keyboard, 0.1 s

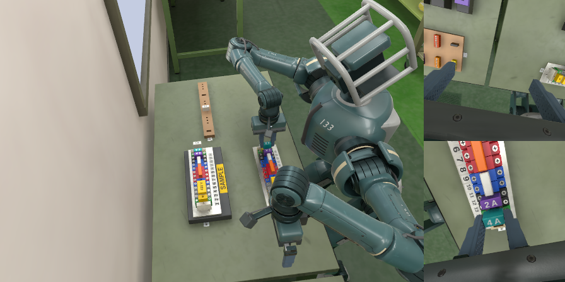R 135 931 846, 0 100 -1, -99 0 -10, 28. L 109 749 382, 0 100 1, -8 -1 100, 110. Base. Camera 1028, -5 73 68, 100 7 0

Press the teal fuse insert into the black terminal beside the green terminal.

R> f3 x11
